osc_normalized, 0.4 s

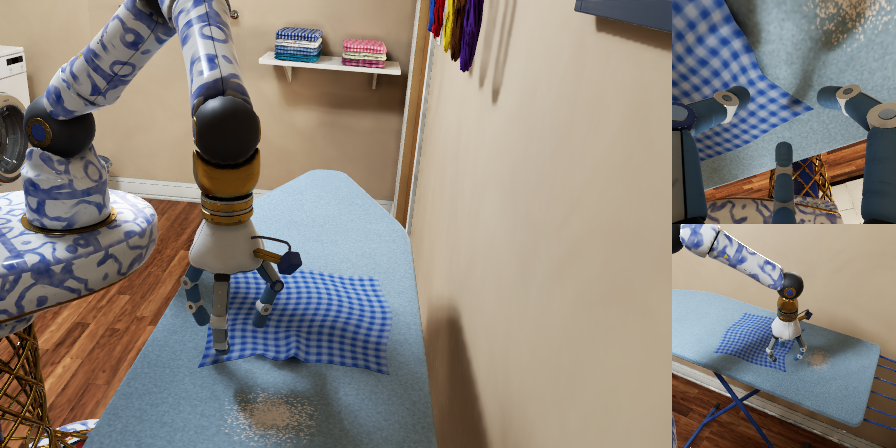R 77 -502 930, 0 -1 -100, -98 20 -1, 65, tips 0 -41 146, 35 20 146, -35 20 146. Camera -279 -1064 1358, 63 67 -39, 75 -66 7

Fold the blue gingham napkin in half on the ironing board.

[0.046, -0.018, -0.066, 0.000, -0.001, 0.028, 0.08, 0.000, 0.000, 0.000, 0.000, 0.000, 0.000, 0.000, 0.000, 0.000]
